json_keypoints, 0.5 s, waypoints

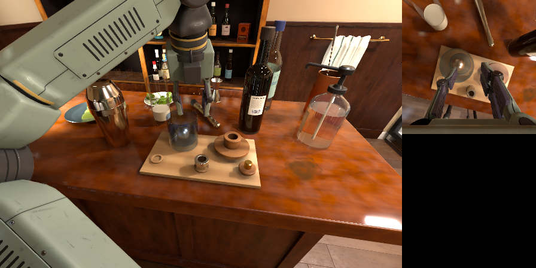R 619 85 136, 26 3 -96, 26 -97 4, 50. Base. Head 8 37. Camera 242 12 341, 79 11 -60, 14 -99 0
{"arm": {"points": [587.2, 80.9, 251.5, 609.9, 118.4, 134.5, 627.7, 51.1, 137.1]}, "base": [0.0, 0.0, 0.000], "head": [0.137, 0.647]}

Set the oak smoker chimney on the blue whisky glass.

{"arm": {"points": [533.4, -10.1, 208.6, 600.7, 30.4, 108.2, 600.6, -55.4, 110.2]}}
